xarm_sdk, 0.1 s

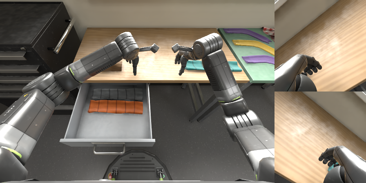R 572 -218 852, -6 5 -100, 100 0 -6, 70, tips 15 4 124, 21 89 125, 4 89 125, -13 90 122, -27 88 110. L 572 14 851, -5 -5 -100, -100 0 5, 70, tips 15 -4 124, 21 -89 125, 4 -89 125, -13 -90 122, -27 -88 110. Base. Head 0 52. Camera 108 5 1323, 55 0 -84, 0 -100 0
right.set_servo_cartesian([571.5, -218.5, 852.2, -176.8, -2.9, 89.8])
right.set_gripper_position(622)
right.move_thumb(15.2, 4.1, 124.4)
right.move_index(21.2, 89.4, 125.3)
right.move_middle(4.2, 89.4, 125.2)
right.move_ring(-13.0, 89.9, 121.8)
right.move_little(-26.6, 87.7, 109.5)
left.set_servo_cartesian([571.7, 14.2, 851.5, 177.0, -3.0, -90.0])
left.set_gripper_position(622)
left.move_thumb(14.7, -4.1, 124.3)
left.move_index(21.2, -89.3, 125.4)
left.move_middle(3.7, -89.4, 125.4)
left.move_ring(-12.9, -90.0, 121.7)
left.move_little(-26.9, -87.9, 109.5)
base.move(0.0, 0.0, 0.0)
head.move(0.0, 51.9)

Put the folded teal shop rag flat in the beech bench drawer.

right.set_servo_cartesian([571.5, -220.6, 851.7, -176.8, -3.1, 89.8])
right.set_gripper_position(621)
right.move_index(21.2, 89.6, 125.3)
right.move_middle(4.2, 89.6, 125.3)
right.move_ring(-12.9, 90.0, 121.8)
right.move_little(-27.1, 90.7, 108.5)
left.set_servo_cartesian([571.6, 12.1, 851.5, 176.9, -2.9, -90.1])
left.set_gripper_position(621)
left.move_thumb(14.8, -4.0, 124.3)
left.move_index(21.1, -89.4, 125.4)
left.move_middle(3.7, -89.5, 125.4)
left.move_ring(-12.8, -90.1, 121.7)
left.move_little(-27.7, -90.8, 108.5)
base.move(0.0, -26.3, 0.0)
head.move(-0.1, 51.9)
